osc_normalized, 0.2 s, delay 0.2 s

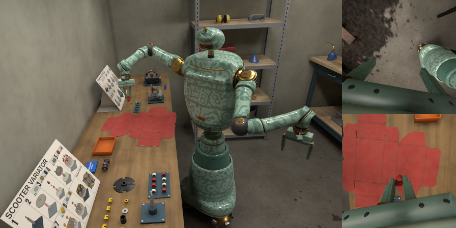R 356 -470 188, 16 22 -96, 82 -57 1, 19. L 157 574 82, 0 0 -100, 0 -100 0, 110. Base. Camera 1293 776 832, -66 -60 -46, -66 75 -4

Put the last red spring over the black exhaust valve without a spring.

[0.000, 0.000, 0.000, 0.000, 0.000, 0.000, 0.99, 0.000, 0.000, 0.000, 0.000, 0.000, 0.000, -1.00, -0.227, -0.089, -0.046]
